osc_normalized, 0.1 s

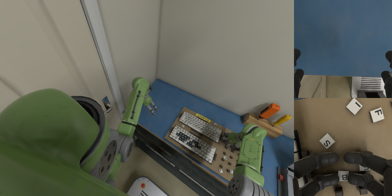R 636 -243 16, 22 -3 -97, -14 -99 0, 5, tips 18 -12 130, 18 9 129, -18 14 131, -18 -14 131. L 489 332 134, 21 0 -98, 0 -100 0, 126, tips 18 74 147, 18 -74 147, -18 -74 147, -18 74 147. Base. Camera 97 46 786, 53 38 -75, 58 -81 0

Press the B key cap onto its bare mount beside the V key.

[-0.002, 0.003, 0.009, 0.000, 0.000, 0.000, 1.00, 0.000, 0.000, 0.000, 0.000, -0.010, -0.005, 0.000, -0.010, -0.006, 0.000, 0.010, -0.006, 0.000, 0.000, 0.000, 0.000, 0.000, 0.000, -1.00, 0.000, 0.000, 0.000, 0.000, 0.000, 0.000, 0.000, 0.000, 0.000, 0.000, 0.000, 0.000, 0.000, 0.000, 0.000]
